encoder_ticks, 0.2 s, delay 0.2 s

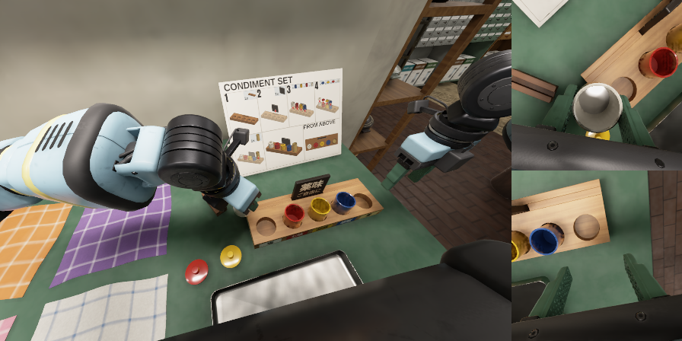R joints 113 83 -67 127 98 -103 40, 375 -392 160, 0 -1 -100, 7 -100 1, 66. L joints 119 19 -84 119 76 -81 49, 421 -33 127, 23 -28 -93, -78 -63 0, 50. Torso joints 364. Base. Head -12 48. Camera 206 -16 463, 65 -14 -74, -21 -98 0
3329,2991,1280,3492,3160,875,2508,66,3403,2265,1091,3401,2908,1124,2608,50,364,0,0,2048,1912,2596

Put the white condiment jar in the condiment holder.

3331,2991,1282,3492,3162,874,2508,66,3390,2174,1074,3381,2887,1138,2606,46,363,0,0,2048,1912,2596
